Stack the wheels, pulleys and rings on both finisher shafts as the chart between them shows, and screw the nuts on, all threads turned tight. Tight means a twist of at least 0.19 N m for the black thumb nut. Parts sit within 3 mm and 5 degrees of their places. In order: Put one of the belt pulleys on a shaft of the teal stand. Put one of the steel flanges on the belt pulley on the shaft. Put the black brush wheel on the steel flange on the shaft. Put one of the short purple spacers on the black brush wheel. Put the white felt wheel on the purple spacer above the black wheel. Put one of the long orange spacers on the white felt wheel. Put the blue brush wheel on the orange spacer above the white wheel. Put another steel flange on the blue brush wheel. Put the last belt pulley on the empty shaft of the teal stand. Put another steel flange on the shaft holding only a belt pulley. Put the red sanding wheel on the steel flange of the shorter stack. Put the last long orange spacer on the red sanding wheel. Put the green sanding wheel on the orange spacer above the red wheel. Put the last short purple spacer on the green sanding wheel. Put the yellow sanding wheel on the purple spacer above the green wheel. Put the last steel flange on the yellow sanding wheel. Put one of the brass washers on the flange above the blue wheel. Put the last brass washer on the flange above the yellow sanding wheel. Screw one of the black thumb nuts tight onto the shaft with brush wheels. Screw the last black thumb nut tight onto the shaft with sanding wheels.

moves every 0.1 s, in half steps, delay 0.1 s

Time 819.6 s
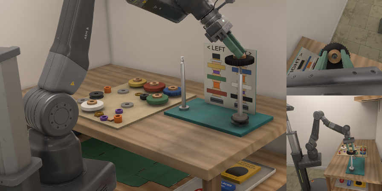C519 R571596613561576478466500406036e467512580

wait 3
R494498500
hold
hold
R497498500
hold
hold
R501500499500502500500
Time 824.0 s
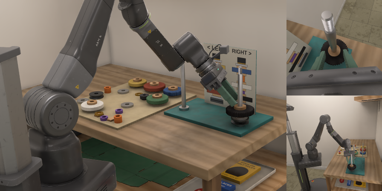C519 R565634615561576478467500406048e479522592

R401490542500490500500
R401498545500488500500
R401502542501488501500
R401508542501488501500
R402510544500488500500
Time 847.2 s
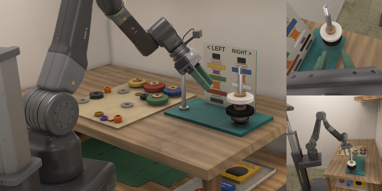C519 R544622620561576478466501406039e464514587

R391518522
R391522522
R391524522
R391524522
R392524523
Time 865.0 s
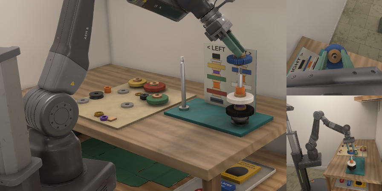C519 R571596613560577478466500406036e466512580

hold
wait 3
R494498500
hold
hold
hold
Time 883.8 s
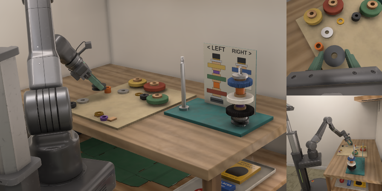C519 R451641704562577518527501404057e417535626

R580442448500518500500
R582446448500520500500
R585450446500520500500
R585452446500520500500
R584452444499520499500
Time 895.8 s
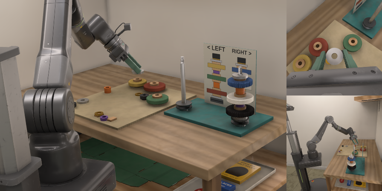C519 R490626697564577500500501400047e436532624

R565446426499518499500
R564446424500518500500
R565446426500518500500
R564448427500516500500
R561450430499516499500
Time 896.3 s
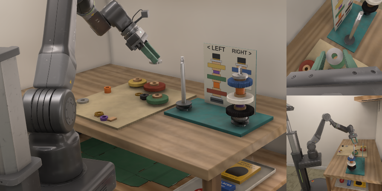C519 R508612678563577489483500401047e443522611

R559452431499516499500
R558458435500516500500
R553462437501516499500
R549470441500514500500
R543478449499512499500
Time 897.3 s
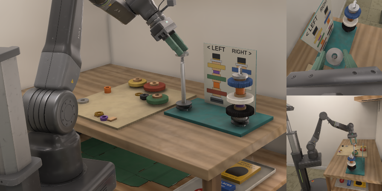C519 R529602655560577477464500407047e452516598

hold
hold
hold
R496498498
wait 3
R501502499
R501506499
R501512499
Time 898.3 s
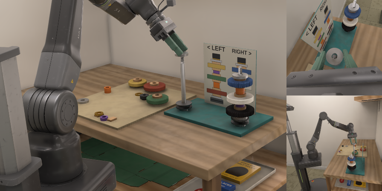C519 R529602655560577477464500407047e452516599

R500518497
R499522499
R499522499
R499524499
R499526499
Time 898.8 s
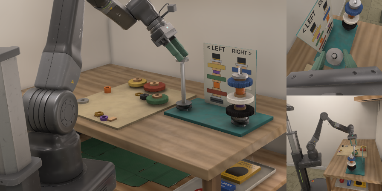C519 R529607655560577477464500407047e453517601

R499530499
R499536499
R499546499
R499556499
R499566499
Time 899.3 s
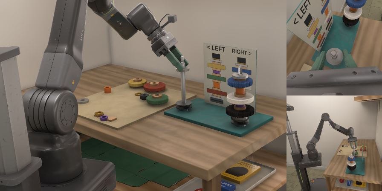C519 R529617655560577477464500407047e455520605

R499574499
R500578497
R499576499
R497564497
R497548497
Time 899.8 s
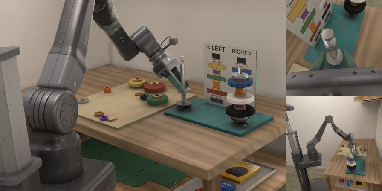C519 R529637656560576477464500407047e459528614

R499530499
R499518499501500499511
R500508497
R500504497500500500500
hold
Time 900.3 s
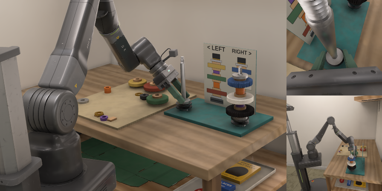C519 R529645655561576477464500407048e461532618

hold
hold
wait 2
R484486506
R468474518500498500491
R452464542500494500500
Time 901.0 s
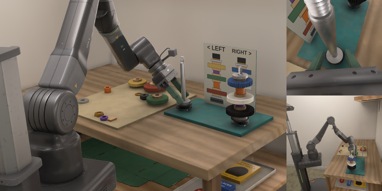C519 R527644656560576477465500406058e461532618

R446464566501492501500
R448470586500488500500
R456478598500484500500
R463486603500482500500
R468490606500482500500
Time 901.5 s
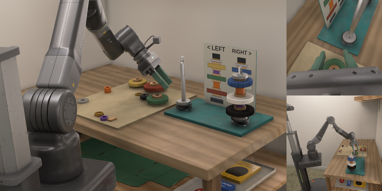C519 R515637677562577484475500403049e451532622

R471494603500482500500
R473498602501482501500
R474502598503482500500
R478506592501482499500
R480514582501484499500
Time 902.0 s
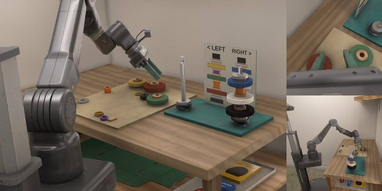C519 R507636705564577494491500400049e446543632

R483522568500488500500
R489530545500492500500
R495532521
R500518506503498500500
R500506500
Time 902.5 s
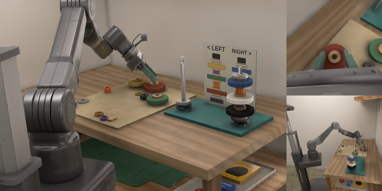C519 R504644718564577499499499400049e444555641

hold
hold
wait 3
R502496496
hold
hold
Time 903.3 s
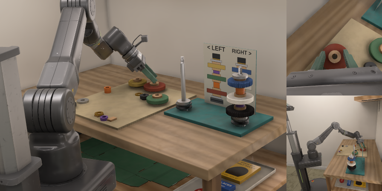C519 R504644718564577500499500400049e444555641

hold
R501506499
R500514500
R499516499
R499510499500500500479
R500506497
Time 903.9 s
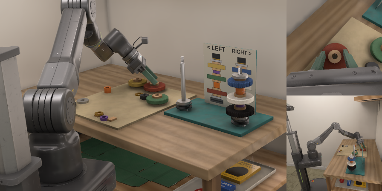C519 R504646718564577500499500400049e444556642

hold
hold
hold
hold
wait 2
R500480497
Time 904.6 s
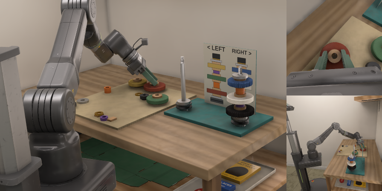C519 R504647718564577499499500400037e444557642

R502456496
R505428485500502500500
R512410471500504500500
R517406453500506500500
R522412440500510500500
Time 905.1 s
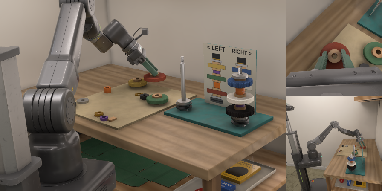C519 R505634716564577499498500400037e444549637

R527420431500512500500
R530428422499514499500
R531436414499514499500
R534440411500514500500
R534444409500516500500
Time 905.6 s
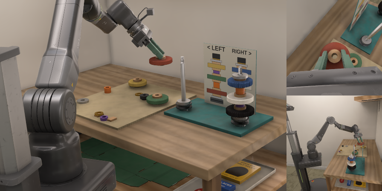C519 R512614697564576492487500401037e447532623

R534448409499516501500
R534452411499514501500
R532454413500514500500
R529456415499514499500
R529462421499514499500
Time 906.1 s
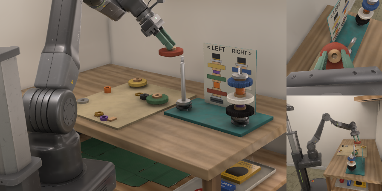C519 R521600674562577484474500403037e449520607

R528470427500512500500
R524480436500510500500
R514498455
R505512479500504500500
R502514493
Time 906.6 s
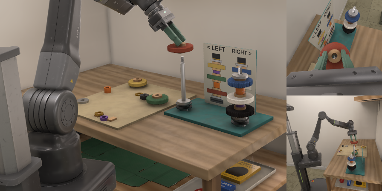C519 R528594656560577478465500406037e451514596

hold
hold
R497496497
hold
hold
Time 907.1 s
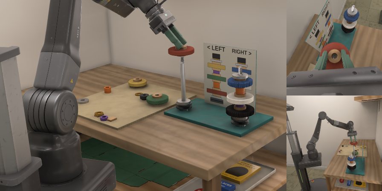C519 R528596655560577477464500407037e451515596

hold
R497500500
hold
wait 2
R503502497
R507506496
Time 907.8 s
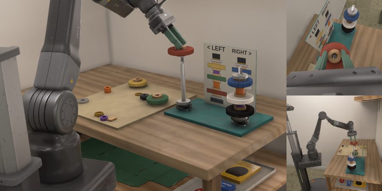C519 R528596656560577477464500407037e451515597

R504512496
R500516497
R499520499
R499524499
R499526499
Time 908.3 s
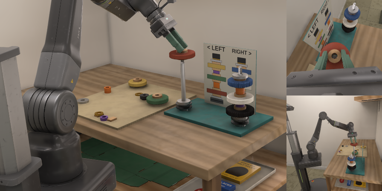C519 R529600655560577477464500407037e452516598

R499526499
R499532499
R497536497
R499544499
R499552499
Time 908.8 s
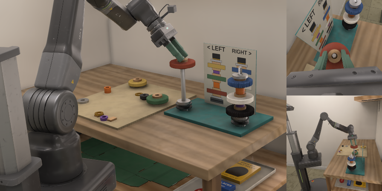C519 R529608655560577477464500407037e453518601

R499562499
R499566499
R499570499
R499570499
R499560499
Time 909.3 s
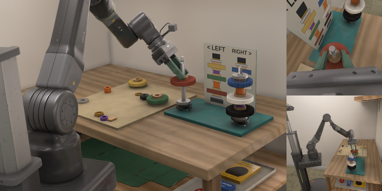C519 R529625656560577477464500407037e457523608

R499546499
R497532497
R499520496500500500511
R500510497
R499504499
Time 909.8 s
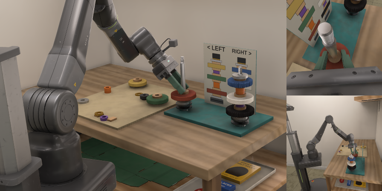C519 R529637655560577477464500407037e459528614

hold
hold
hold
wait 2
R483486505
R464474516500498500491
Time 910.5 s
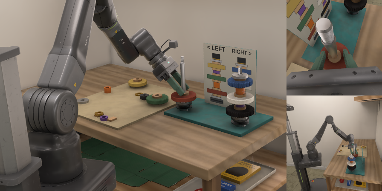C519 R529637655560577477464500407048e459528614

R437468537500492500500
R420472555499488499500
R411482568500484500500
R411492574500480500500
R413500577500478500500
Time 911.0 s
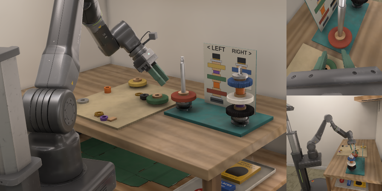C519 R510631669562577483474500403039e449526615

R413504577500478500500
R415506579501478501500
R416510580501476501500
R417510581500476500500
R416512580500476500500
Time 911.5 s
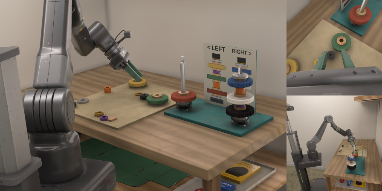C519 R487633690564576496495499400039e436530622

R419512577501476501500
R422514575501476501500
R426516571503478500500
R431518567501480499500
R439524557500482500500
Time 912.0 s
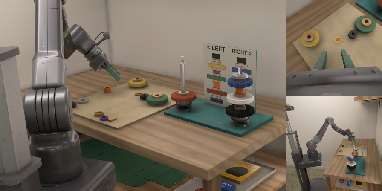C519 R466637711564576510515500401039e425539630

R447530549501484501500
R465534533501490501500
R482534516500494500500
R494522502
R499506499
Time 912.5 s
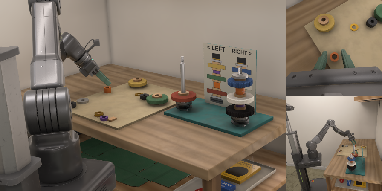C519 R455646721563576516525499403039e419548636

hold
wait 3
R503498497
R504498496
hold
hold
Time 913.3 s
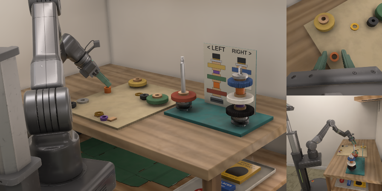C519 R456646721562576516526500403039e419548637

R501498499
R501500499
R501508499
R499516499501500501500
R499522499
R500520497
R501516499
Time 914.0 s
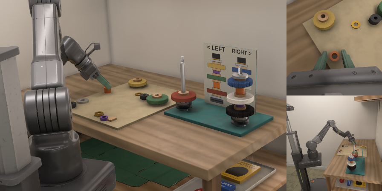C519 R456650721562577516526500403039e419550638

R501512499500500500479
hold
R500502497
hold
hold
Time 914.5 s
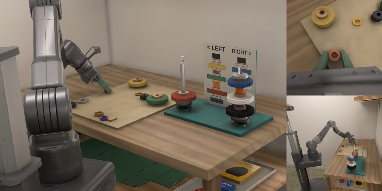C519 R456653721562577516526500403027e419552639

hold
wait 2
R503480495
R508458491500502500500
R525436477500506500500
R543426461500510500500
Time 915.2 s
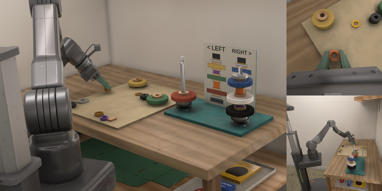C519 R456649720562577516525500403027e419549637

R558426448500514500500
R566434439500516500500
R570442435500518500500
R572446433500518500500
R573450432500518500500
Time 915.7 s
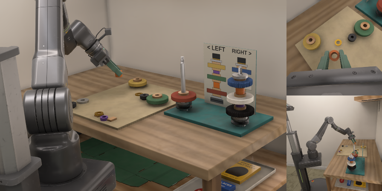C519 R471631707563577509513500401027e427535627

R575452431499520499500
R575452431499520499500
R573452432500518500500
R573452432500518500500
R574454429500518500500
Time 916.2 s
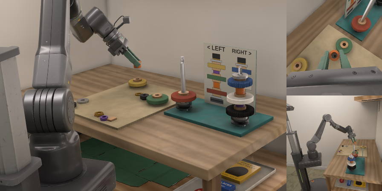C519 R491619690564577498496500400027e436525615

R573454432500518500500
R573454432499518499500
R570456435499518499500
R568458435500518500500
R565460437501516499500
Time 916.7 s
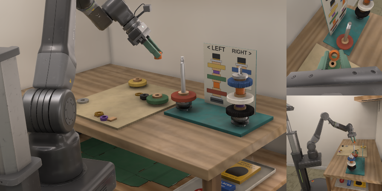C519 R510607672563577487480500402027e444518605

R563466441501516499500
R557474447499514499500
R550486453499512499500
R530500468500508500500
R514512482500504500500
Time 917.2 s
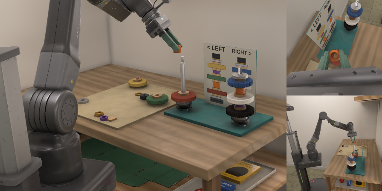C519 R527599657561577479466500406027e451515598

R505512493
hold
hold
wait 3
R496500498
R494500500
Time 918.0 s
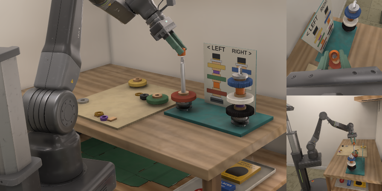C519 R529601655560577477465500406027e452516598

hold
hold
hold
R504502496500502500500
R507506496
R506512498
